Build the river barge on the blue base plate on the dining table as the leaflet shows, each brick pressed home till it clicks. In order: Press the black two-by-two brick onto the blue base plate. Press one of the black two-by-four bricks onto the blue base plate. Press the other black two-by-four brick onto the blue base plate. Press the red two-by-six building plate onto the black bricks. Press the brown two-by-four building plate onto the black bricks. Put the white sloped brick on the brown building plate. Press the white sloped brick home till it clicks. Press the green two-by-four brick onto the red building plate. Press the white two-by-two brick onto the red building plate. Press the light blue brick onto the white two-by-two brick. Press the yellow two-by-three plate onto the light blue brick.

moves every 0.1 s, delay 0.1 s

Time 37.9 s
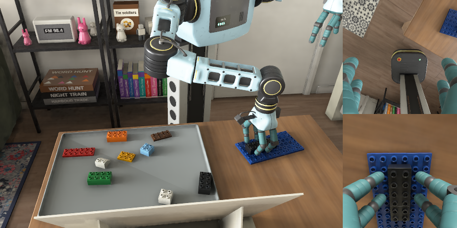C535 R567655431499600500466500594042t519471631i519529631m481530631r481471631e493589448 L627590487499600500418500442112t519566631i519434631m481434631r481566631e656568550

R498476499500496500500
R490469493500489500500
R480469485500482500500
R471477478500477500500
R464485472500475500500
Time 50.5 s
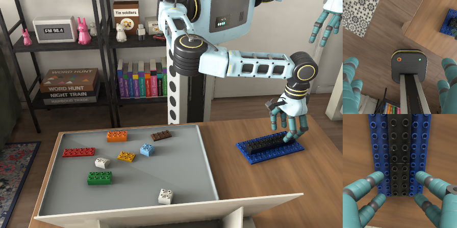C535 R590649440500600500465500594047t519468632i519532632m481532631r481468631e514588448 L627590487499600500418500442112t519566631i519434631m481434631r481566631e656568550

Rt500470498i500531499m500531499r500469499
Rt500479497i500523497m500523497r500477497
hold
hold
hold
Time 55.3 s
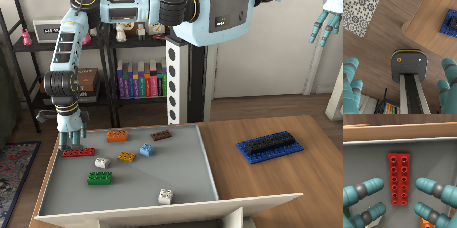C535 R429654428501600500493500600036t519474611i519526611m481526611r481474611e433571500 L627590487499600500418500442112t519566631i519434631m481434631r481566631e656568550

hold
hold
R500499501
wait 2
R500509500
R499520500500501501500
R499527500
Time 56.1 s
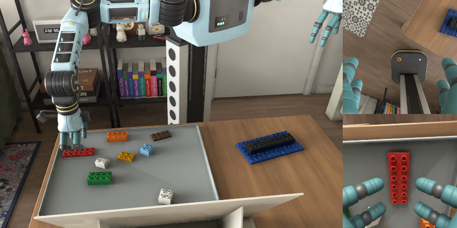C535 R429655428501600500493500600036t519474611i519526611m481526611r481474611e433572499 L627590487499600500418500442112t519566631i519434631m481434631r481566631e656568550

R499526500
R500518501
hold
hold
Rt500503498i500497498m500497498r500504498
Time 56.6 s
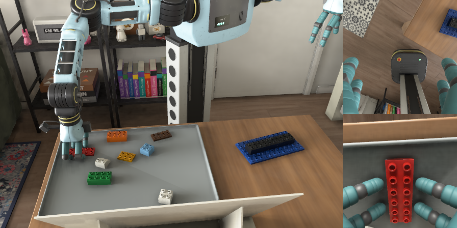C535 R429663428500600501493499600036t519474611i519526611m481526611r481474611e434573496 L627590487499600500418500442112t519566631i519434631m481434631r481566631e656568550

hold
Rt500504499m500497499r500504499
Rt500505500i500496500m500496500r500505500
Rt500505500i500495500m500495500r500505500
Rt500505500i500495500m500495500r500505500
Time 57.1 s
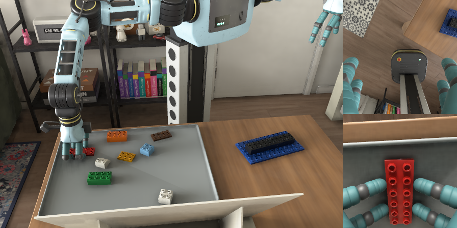C535 R429663428500600501493499600028t519479609i519523609m481523609r481479609e434573496 L627590487499600500418500442112t519566631i519434631m481434631r481566631e656568550

Rt500502499i500497498m500496498r500503498
R500500501t500502498i500496497m500496497r500504497
hold
R500500501
R500499501i500499499r500501499
Rt500502499i500497499m500497499r500503499
R500498501
R500497501t500503500i500496499m500496499r500504499
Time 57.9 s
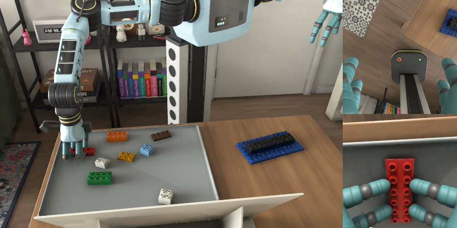C535 R429662428500600500493500600020t519482607i519519607m481519607r481482607e434573496 L627590487499600500418500442112t519566631i519434631m481434631r481566631e656568550

R500496501t500503499i500495498m500495498r500505498
R500494501i500494497m500494497r500506497
R500492501t500504498m500493497r500507497
Ri500493496m500493496r500507496
Rt500505497i500492496m500492496r500508495
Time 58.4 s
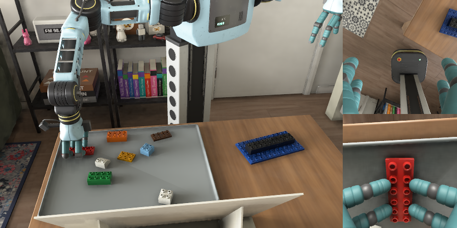C535 R429661428500600501493499600020t519482608i519519608m481519608r481482608e434572497 L627590487499600500418500442112t519566631i519434631m481434631r481566631e656568550

Ri500492495m500491495r500509495
hold
Rt500506496i500490494m500490494r500510494
hold
R501497502t500507495i500489493m500489493r500511492
R501491502
R502483502t500508495i500488492m500488492r500512491e498501509
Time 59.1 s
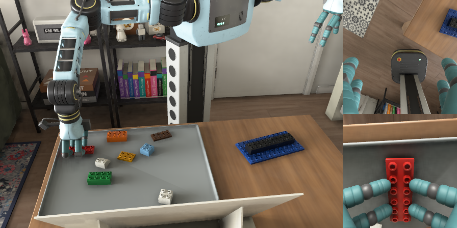C535 R429660428500600500493500600020t519482608i519519608m481519608r481482608e434572497 L627590487499600500418500442112t519566631i519434631m481434631r481566631e656568550

R508472502500499500500e498497510
R519465502499498500500r500512492e497497512
R537470504500497500500
R556480504500497500500t500507495
R569490505500497500500t500507496i500489493
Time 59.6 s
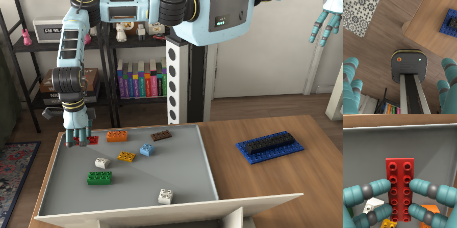C535 R438650429499600500491500600020t519482608i519519608m481519608r481483608e433570502 L627590487500600500418500442112t519566631i519434631m481434631r481566631e656568550

R576495505500496499500
R578497506500496499500e504503484
R579498507500496499500
R580498507500496499500
R580498507501496499500
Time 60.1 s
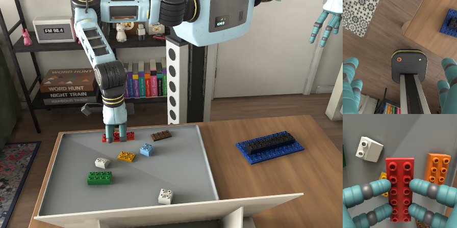C535 R467648430499600499486500599020t519482608i519519608m481519608r481483608e434570496 L627591487499600500418500442112t519566631i519434631m481434631r481566631e656568550

R580498506500496499500
R579498507500496499500
R579498507500496499500
R579498507500496499500
R579498507500496499500
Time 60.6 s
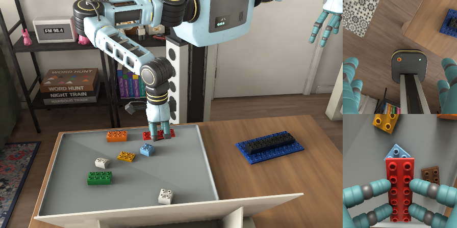C535 R497648433499600500481500598020t519482608i519519608m481519608r481483608e441574480 L627590487500600500418500442112t519566631i519434631m481434631r481566631e656568550

R579498506500496499500
R579498506500496499500
R579498506500496499500
R579498507500496499500e555515454
R579498507500496499500e559512458
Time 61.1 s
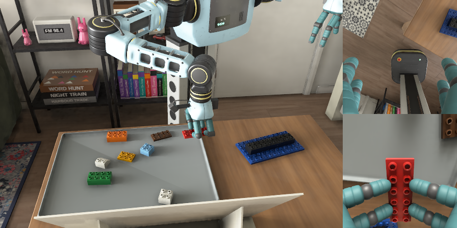C535 R528647434500600500476500597020t519482608i519519608m481518608r481483608e457581461 L627590487500600500418500442112t519566631i519434631m481434631r481566631e656568550

R578497507499496499500e565509462
R578497506499496499500
R578497507499496499500
R579498506
R579498506499496499500m500489493r500509493
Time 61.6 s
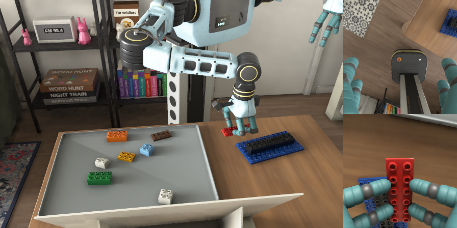C535 R558647437499600500471500596020t519482608i519519608m481518608r481484608e483584449 L627590487500600500418500442112t519566631i519434631m481434631r481566631e656568550

R577499506
R570502506499496499500
R559507506
R541514504499497499500
R523519502r500507495
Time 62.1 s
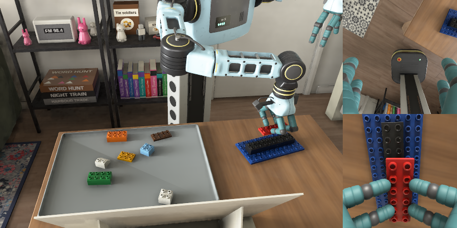C535 R584648439499600500467500594020t519482608i519518608m481518608r481486607e508587447 L627591487499600500418500442112t519566631i519434631m481434631r481566631e656568550

R509516501
hold
hold
R499501500
hold
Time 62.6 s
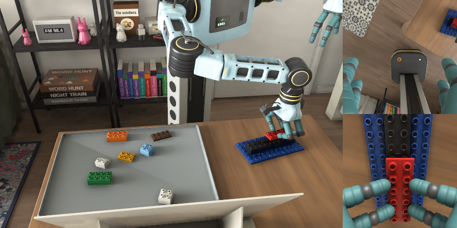C535 R587652439500600500466500594020t519482608i519518608m481518608r481486607e511589448 L627590487499600500418500442112t519566631i519434631m481434631r481566631e656568550

hold
hold
hold
R498500501
Rr500506496
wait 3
R499503500500499500500
R499507499501498500500
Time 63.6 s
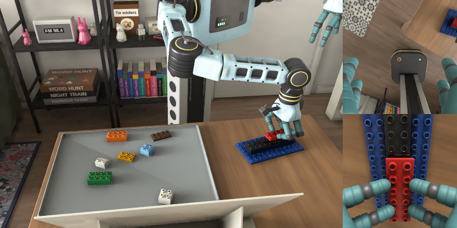C535 R586653439500600499466501594020t519482608i519518608m481518608r481486607e510589448 L627590487499600500418500442112t519566631i519434631m481434631r481566631e656568550

R499508499
R500507500
R500505500500500500500
R500505501
hold
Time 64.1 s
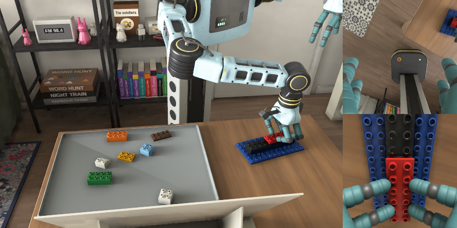C535 R586656438500600500465499594020t519482608i519518608m481518608r481486607e511590448 L627590487499600500418500442112t519566631i519434631m481434631r481566631e656568550

Rt500508495i500489492m500489492r500506497
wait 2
R499506501t500507496i500490494m500490494r500504499
R499511501499500501500t500506496i500491494m500491494r500503499
R499515501m500492495r500502500
R499519500t500505497i500492495m500493495
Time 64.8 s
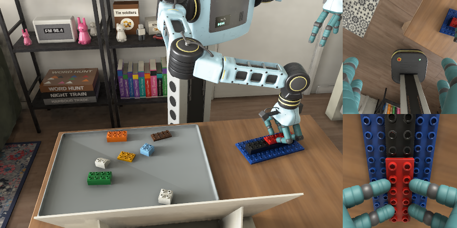C535 R586656438500600499465501594020t519482608i519518607m481518607r481485606e511590449 L627590488500600500418500442112t519566631i519434631m481434631r481566631e656568550

R499520500t500505498i500493497m500494497r500504498
Ri500494498
Rr500504500
Rt500504499
Ri500494498m500495498r500503500
hold
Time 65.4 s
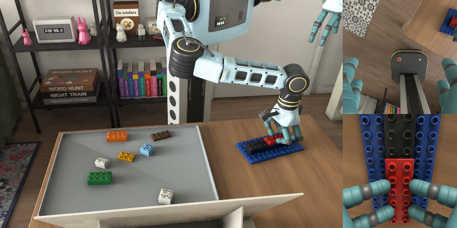C535 R586657438500600498465502594020t519482607i519518607m481518606r481485605e512591449 L627590488499600500418500442112t519566631i519434631m481434631r481566631e656568550

R499515500
R499508500
R499502500m500495499
R499500500t500501500i500497499m500498500r500500501
Rt500496502i500503502m500503502r500494504
Rt500493503i500506503m500507503r500490505
Rt500492503i500508503m500508503r500488505
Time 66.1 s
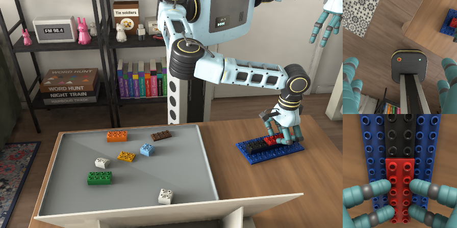C535 R586657438499600499465500594021t519482607i519519607m481519607r481485605e511591449 L627591487499600500418500442112t519566631i519434631m481434631r481566631e656568550

Rt500493502i500506502m500506502r500487505
Rt500497500r500488505
Ri500501500r500494503
Rr500499500
Rt499500500r500501499
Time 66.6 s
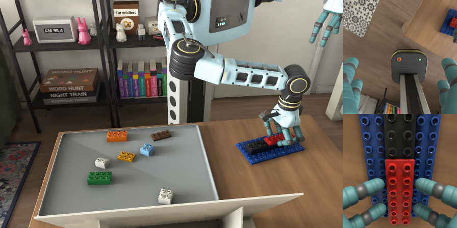C535 R586657438499600499465500594035t519475610i519526610m481525610r481474611e511591449 L627590487499600500418500442112t519566631i519434631m481434631r481566631e656568550

Rt500500501
Rt500500501
Rt501500500
hold
Rt500500499
R499498501
R499488501
R495478501
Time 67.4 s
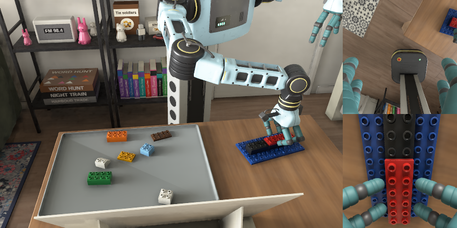C535 R586657438499600499465500594034t519475609i519526610m481525610r481475610e511591449 L627590487499600500418500442112t519566631i519434631m481434631r481566631e656568550

R481472503
R464474504e464484494
R447481506e448486496
R435488507501499500500e436491501
R429493508e433492506
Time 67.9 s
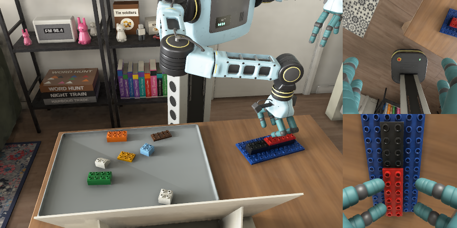C535 R576648439500600499465501594034t519475609i519525610m481525610r481475610e497586447 L627590487499600500418500442112t519566631i519434631m481434631r481566631e656568550

R426496508e430492512
R426497509e430493518
R425497509e431491524
R425497509
R425497509
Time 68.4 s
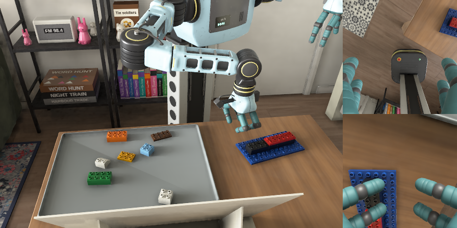C535 R548647441500600499464501593034t519475609i519525610m481525610r481475610e469582454 L627590487499600500418500442112t519566631i519434631m481434631r481566631e656568550

R426497509
R426497509
R426497509501499501500
R426497509
R426497509
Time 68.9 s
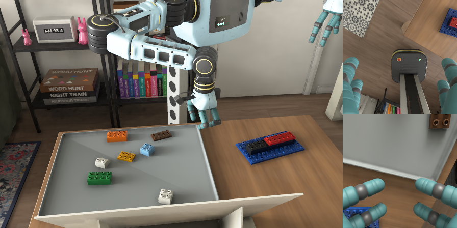C535 R519646444500600500464501593034t519475609i519525610m481525610r481475610e446577472 L627590487499600500418500442112t519566631i519434631m481434631r481566631e656568550

R427498509
R435505508
R446513507
R464520505500500500500e491495525
R479524503
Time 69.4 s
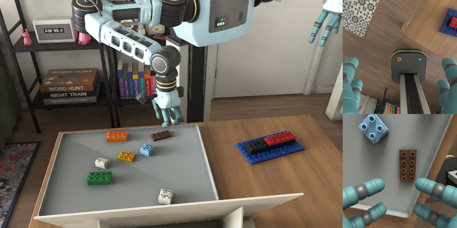C535 R494647447500600500463500593034t519475609i519525610m481525610r481475610e436571492 L627590487499600500418500442112t519566631i519434631m481434631r481566631e656568550

R491519502
hold
hold
hold
hold
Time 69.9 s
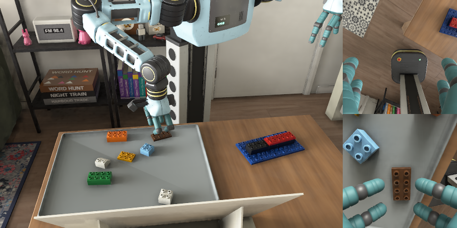C535 R491653447501600500463500593034t519475609i519525610m481525610r481475610e435571493 L627590487499600500418500442112t519566631i519434631m481434631r481566631e656568550

hold
hold
R501499501
hold
hold
R501499501
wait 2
R501510502500499501500
R501520502
R500528502
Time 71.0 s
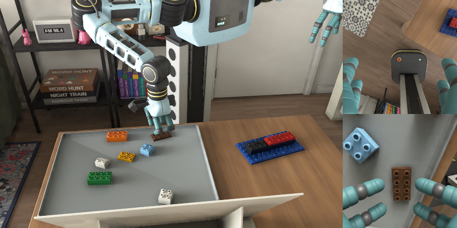C535 R491656447500600500463500593034t519475609i519525610m481525610r481475610e436571491 L627590487499600500418500442112t519566631i519434631m481434631r481566631e656568550

R501527501
R500519501
hold
R500503502
Rt500505500i500496500m500496500r500504500
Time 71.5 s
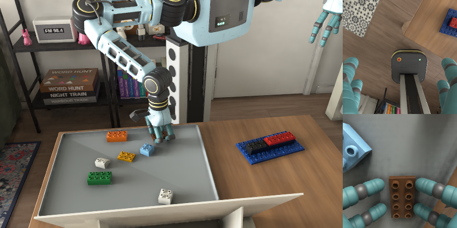C535 R491663447500600500462499593034t519475609i519525610m481525610r481475610e437572488 L627590487499600500418500442112t519566631i519434631m481434631r481566631e656568550

hold
Rm500496500r500504500
Rt500505500i500494500m500494500r500505500
Rt500501499i500499499m500499499r500501499
Rt500503498i500495497m500495497r500505497
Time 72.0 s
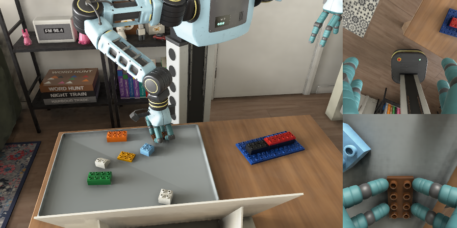C535 R491663447500600500462500593025t519480609i519522610m481521610r481479610e437572488 L627590487499600500418500442112t519566631i519434631m481434631r481566631e656568550

hold
Rt500503498i500494497m500495497
R500499501i500496498m500496499
R500498501i500497499
Rt500502500i500497499m500497499r500503499
R500497500
R500496501
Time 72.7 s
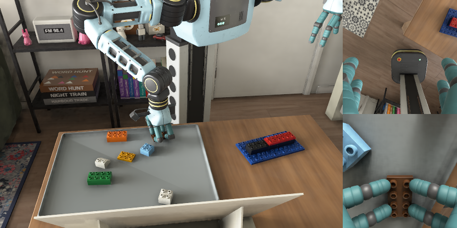C535 R491662447500600500462500593020t519482608i519518608m481518608r481482608e437572488 L627591487499600500418500442112t519566631i519434631m481434631r481566631e656568550

R500494501i500496498m500496498r500504498
R500493501t500503498
R500494501i500495497m500495497r500505497
hold
Rt500504498i500494497m500494497r500507497
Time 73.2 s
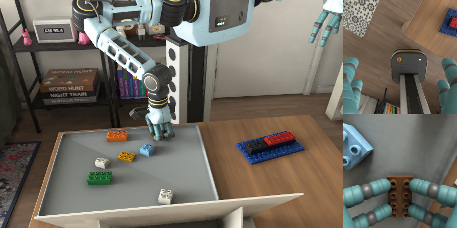C535 R491660447500600500462500593020t519482608i519518608m481518608r481482608e437572489 L627590487499600500418500442112t519566631i519434631m481434631r481566631e656568550

Rt500505497i500493496m500493496r500507496
hold
Rt500506497i500492496m500492495r500508495
R500498501i500491495m500491494r500509494
R500492501
R501484501t500507496i500490494m500490494r500510494
R506473500t500507495i500489493m500489493r500511493
R513466499
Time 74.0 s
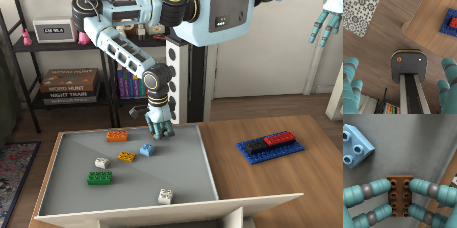C535 R491658447500600500462500593020t519482608i519518608m481518608r481482608e436571490 L627590487499600500418500442112t519566631i519434631m481434631r481566631e656568550

R530469495m500488492
R547478491
R561487487
R569492485500501500500m500489493
R571494485
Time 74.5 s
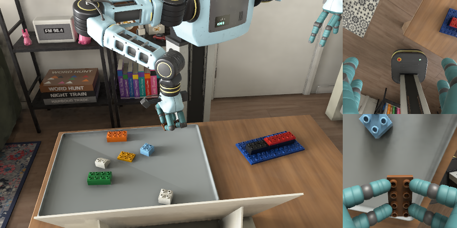C535 R505649444499600500462499593020t519482608i519518608m481518608r481482608e443575477 L627590487500600500418500442112t519566631i519434631m481434631r481566631e656568550

R572495485
R572495486
R572495486e559513452
R572495485
R572495485
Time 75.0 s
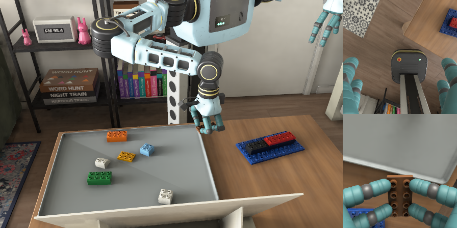C535 R533647438499600501463499593020t519482608i519518608m481518608r481482608e463581457 L627590487500600500418500442112t519566631i519434631m481434631r481566631e656568550

R571496485499501500500
R569497486
R560503488
R549510490
R532517494
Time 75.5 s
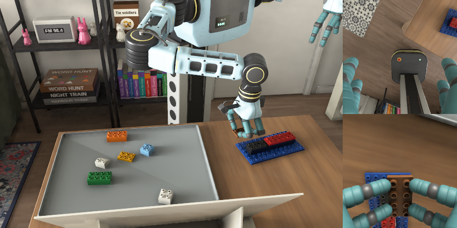C535 R559646432498600501464498593020t519482608i519518608m481518608r481482608e487584448 L627591487500600500418500442112t519566631i519434631m481434631r481566631e656568550

R517520497
R506517499
R501510500
R499504500499500499500
hold
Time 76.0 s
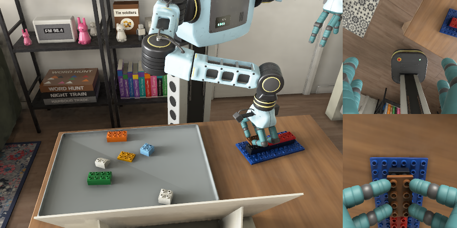C535 R565652431499600500464499593020t519482608i519518608m481518608r481482608e492587447 L627590487499600500418500442112t519566631i519434631m481434631r481566631e656568550

hold
hold
hold
R501503501500501500500
R503507501500502499500
R503509501
